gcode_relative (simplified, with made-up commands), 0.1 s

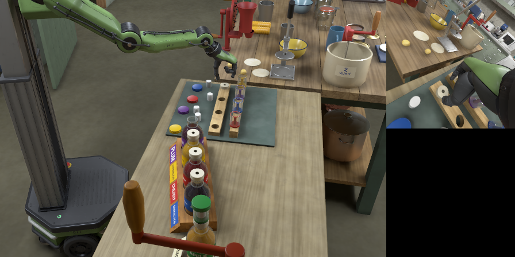R 713 -88 81, 0 0 -100, 99 15 0, 32, tips 15 14 124, 15 79 125, 6 43 74, -10 40 66. Base. Camera 365 -1597 941, 11 80 -59, 99 -14 -1

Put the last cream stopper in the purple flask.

G91 G1 X-0.4 Y0.2 Z-8.8 A0.0 B0.0 C0.0 S25.9
